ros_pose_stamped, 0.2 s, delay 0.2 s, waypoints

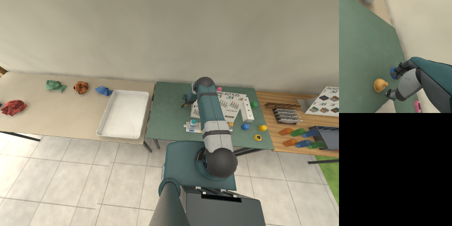R 666 66 68, 14 -26 -95, 88 47 0, 41, tips 15 19 125, 24 75 126, 6 75 125. Base. Camera 4 179 1037, 46 4 -88, 9 -100 0
pose: {position: {x: 0.6657, y: 0.0659, z: 0.0676}, orientation: {x: 0.509, y: 0.847, z: -0.078, w: 0.129}}
gripper: {position: 0.0411}
thumb: {thumb_x: 0.0151, thumb_y: 0.0189, thumb_z: 0.1245}
index: {index_x: 0.0242, index_y: 0.0749, index_z: 0.1257}
middle: {middle_x: 0.0063, middle_y: 0.0750, middle_z: 0.1253}
base: {forward: 0.0000, left: 0.0000, turn_left: 0.000}

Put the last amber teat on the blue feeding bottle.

pose: {position: {x: 0.6657, y: 0.0659, z: 0.0596}, orientation: {x: 0.510, y: 0.847, z: -0.075, w: 0.129}}
thumb: {thumb_x: 0.0152, thumb_y: 0.0182, thumb_z: 0.1246}
index: {index_x: 0.0242, index_y: 0.0755, index_z: 0.1256}
middle: {middle_x: 0.0063, middle_y: 0.0746, middle_z: 0.1253}
base: {forward: -0.0001, left: 0.0000, turn_left: 0.000}
